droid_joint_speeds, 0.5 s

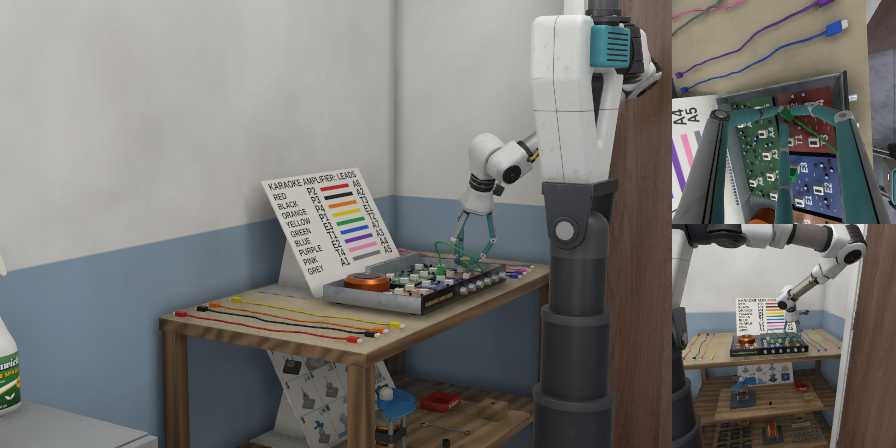R joints 81 82 -122 116 38 -54 -80, 480 -517 903, 33 -24 -91, -69 60 -40, 23, tips 0 -18 199, 16 9 199, -15 9 200. Torso joints 497. Base. Camera -606 1649 1345, 55 -82 -15, -83 -56 0

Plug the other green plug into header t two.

[0.17, -0.17, 0.13, -0.35, 1.04, -0.18, -0.64, 0.86, 0.000, 0.000, 0.000, 0.000, 0.000, 0.000, 0.000, 0.000, 0.000, 0.000, 0.000, 0.000, 0.000]
